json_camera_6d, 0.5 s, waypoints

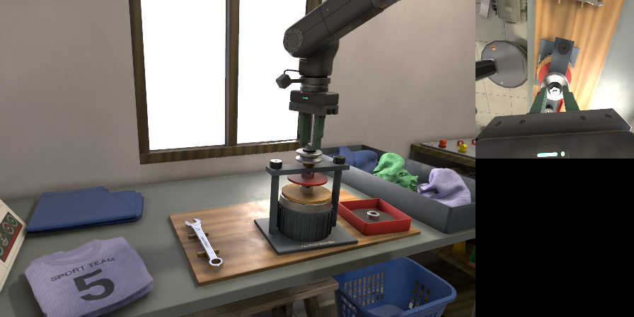R 172 -37 773, -1 96 27, -55 -23 80, 30. Base. Camera 423, 2 -96 -28
{"arm": {"position": [0.172, -0.037, 0.773], "rotation": [-0.833, 0.141, -0.535, -0.553, -0.232, 0.800], "gripper": 0.030}, "base": [0.000, 0.000, 0.000]}

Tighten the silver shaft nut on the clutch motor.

{"arm": {"position": [0.194, -0.087, 0.733], "rotation": [-0.828, 0.144, -0.542, -0.560, -0.230, 0.796], "gripper": 0.066}, "base": [0.000, 0.000, 0.000]}
